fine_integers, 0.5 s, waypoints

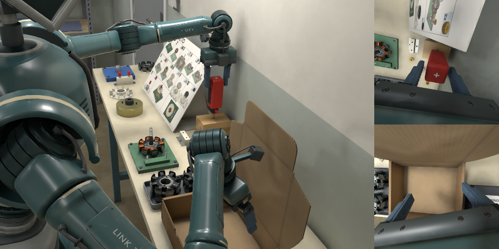R 417 -178 149, 36 10 -93, 26 -97 0, 110. L 602 358 209, 0 2 -100, 100 -1 0, 56. Base. Camera 95 -741 720, 30 82 -49, 94 -33 3
41700,-17808,14866,-30104,-3970,-5780,11000,60236,35788,20864,-22252,-21983,-231,5606,0,0,0

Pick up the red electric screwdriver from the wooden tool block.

41699,-17811,14861,-30106,-3971,-5780,11000,60221,35750,17995,-22260,-21984,-225,5606,8,-2,-3
